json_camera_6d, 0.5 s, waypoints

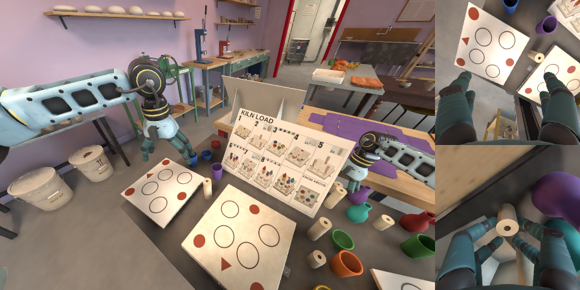R 476 172 590, -19 81 55, 41 57 -71, 27, tips 19 -22 130, 19 21 131, -19 15 129, -19 -15 129. L -148 30 443, 0 77 63, 100 6 -7, 112, tips 19 66 131, 19 -66 131, -19 -66 131, -19 66 131. Base. Camera 549, 0 -77 -63
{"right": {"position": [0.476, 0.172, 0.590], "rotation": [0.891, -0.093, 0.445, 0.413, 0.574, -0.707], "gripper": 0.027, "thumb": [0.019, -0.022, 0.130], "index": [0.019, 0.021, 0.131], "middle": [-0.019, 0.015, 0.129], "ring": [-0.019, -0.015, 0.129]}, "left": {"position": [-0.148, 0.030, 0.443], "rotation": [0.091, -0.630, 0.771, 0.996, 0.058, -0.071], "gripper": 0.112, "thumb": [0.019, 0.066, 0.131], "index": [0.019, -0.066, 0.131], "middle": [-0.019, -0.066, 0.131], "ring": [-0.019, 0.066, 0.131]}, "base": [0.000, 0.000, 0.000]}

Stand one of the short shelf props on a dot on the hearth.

{"right": {"position": [0.479, 0.145, 0.558], "rotation": [0.891, -0.093, 0.445, 0.413, 0.574, -0.707], "gripper": 0.011, "thumb": [0.019, -0.007, 0.126], "index": [0.019, 0.000, 0.122], "middle": [-0.019, 0.002, 0.124], "ring": [-0.019, -0.002, 0.124]}, "left": {"position": [-0.148, 0.030, 0.443], "rotation": [0.091, -0.631, 0.771, 0.996, 0.057, -0.071], "gripper": 0.112, "thumb": [0.019, 0.066, 0.131], "index": [0.019, -0.066, 0.131], "middle": [-0.019, -0.066, 0.131], "ring": [-0.019, 0.066, 0.131]}, "base": [0.000, 0.000, 0.000]}
